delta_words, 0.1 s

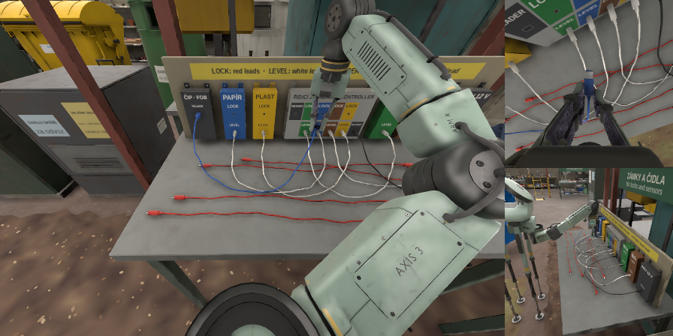R 203 246 479, 3 100 5, 90 0 -43, 14. Base. Head 0 42. Camera 408, 0 67 74, 100 0 0

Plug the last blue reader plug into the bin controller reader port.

R left 14 down 1 away 21 tipaway 1 ccw 9 close 14
